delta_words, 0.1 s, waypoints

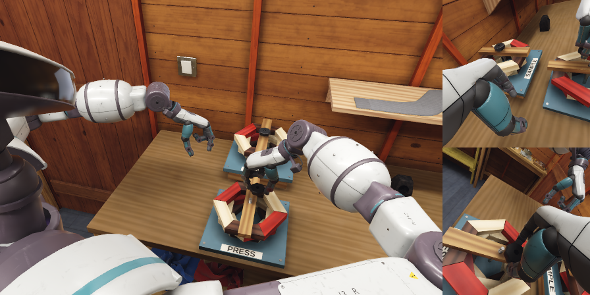R 130 671 688, 0 100 0, -91 0 41, 24, tips 21 27 153, 23 87 155, 8 56 79. L -71 657 876, 12 96 -23, -90 0 -44, 32, tips 21 -22 153, 22 -94 155, 8 -54 93. Base. Camera 839, 1 60 80, 100 -1 0

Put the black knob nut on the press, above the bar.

R left 12 down 3 away 10 ccw 4 close 16t501512497i502487498m500500500 L right 1 up 1 near 1 tipaway 0 open 1t500500500i500501500m500500500 B500500500
